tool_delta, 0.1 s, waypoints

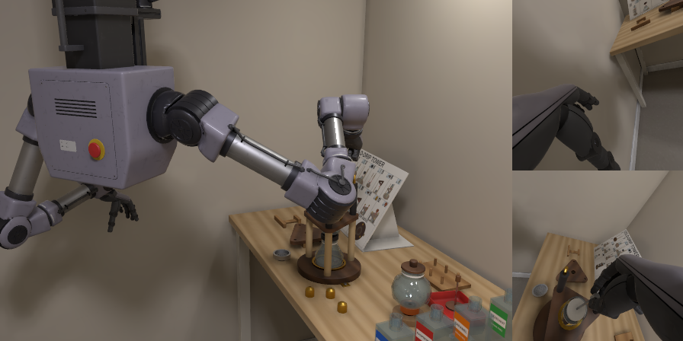R 233 391 1362, -15 99 -5, 19 8 98, 5, tips 15 38 124, 21 59 125, 5 56 126, -12 43 56, -28 40 51. L -470 626 1559, 1 100 0, -47 0 -88, 96, tips 15 12 123, 26 -105 124, 5 -106 125, -16 -106 122, -40 -102 103. Base. Camera 706, 0 27 96, 100 1 0

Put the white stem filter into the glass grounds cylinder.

R507494537495493501495t501512496i500494498m500495498r500499500l500499501 L500501499500499499500 B500500500
